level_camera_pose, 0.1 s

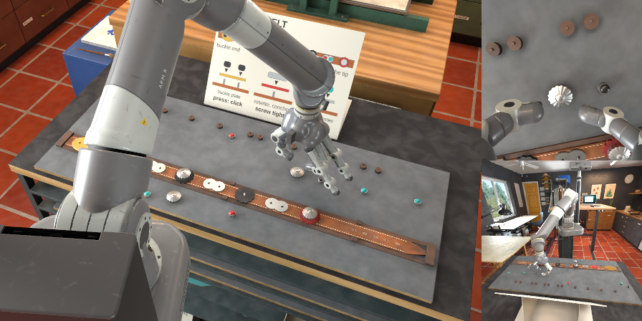R 157 905 849, 0 100 0, 77 0 -64, 40, tips 0 -33 158, 30 124 157, 0 30 160, -30 124 157. Base. Camera 958, 0 73 69, 100 -1 0
R539726462500600500577500436040t500500500i500500500m500500500r500500500 B500500500

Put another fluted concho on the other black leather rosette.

R539730462500600500577500436040
